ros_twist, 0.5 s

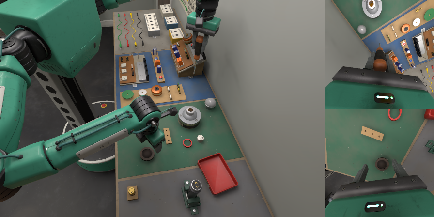R 568 -281 883, 1 9 -100, 84 -54 -4, 74. L 643 86 1073, 0 1 -100, -98 22 1, 29. Base. Camera 709 -579 1497, -19 59 -78, 95 32 0

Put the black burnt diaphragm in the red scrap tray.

right_twist: {linear: {x: -0.022, y: -0.036, z: -0.047}, angular: {x: -0.14, y: 0.02, z: -0.12}}
right_gripper: {position: 0.073}
left_twist: {linear: {x: 0.000, y: -0.001, z: 0.000}, angular: {x: 0.00, y: 0.00, z: 0.00}}
left_gripper: {position: 0.000}
cmd_vel: {linear: {x: 0.000, y: 0.000}, angular: {z: 0.000}}
